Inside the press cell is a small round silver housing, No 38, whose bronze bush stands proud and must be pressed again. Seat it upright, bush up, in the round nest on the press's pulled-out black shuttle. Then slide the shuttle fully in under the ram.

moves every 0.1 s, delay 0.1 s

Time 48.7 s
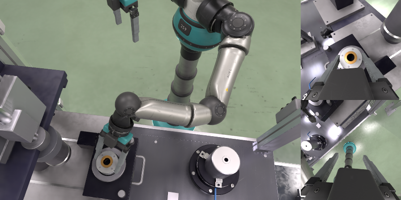C563 R482632376500600501438500578080e463603433 L465682286465578448417500556069e549660323

L500505501
L501505500
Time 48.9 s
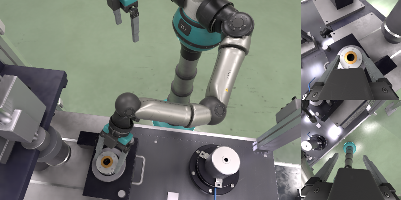C563 R482632376500600501438500578080e463603433 L465684286465578448417500556069e549661323

L501504500
L500503500
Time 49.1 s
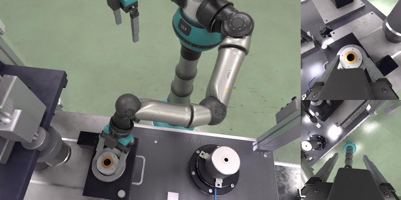C563 R482632376500600501438500578080e463603433 L465685286465578448417500556069e549661323

L500504501
L500504501500500500500
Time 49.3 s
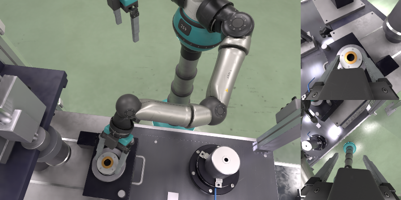C563 R483632376500600501438500578080e463603433 L465685286465578448417500556069e549662323

L500499500
hold
hold
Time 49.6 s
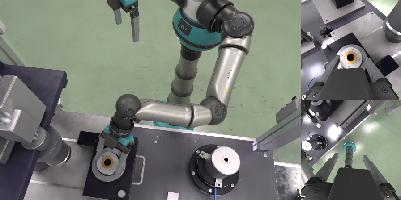C563 R483632376500600501438500578080e463603433 L465685286465578448417500556069e549662323

hold
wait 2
L500500501500500500514
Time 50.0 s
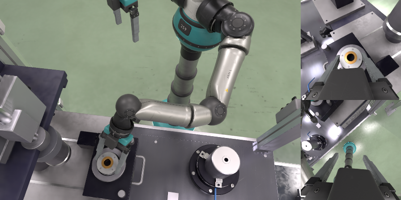C563 R482632376500600501438500578080e463603433 L465685286465578448417500556069e549662323

hold
hold
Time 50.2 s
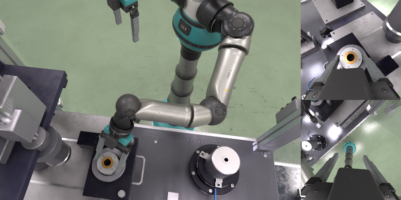C563 R482632376500600501438500578080e463603433 L465685286465578448417500556076e549662323

hold
L500499500
L500493500
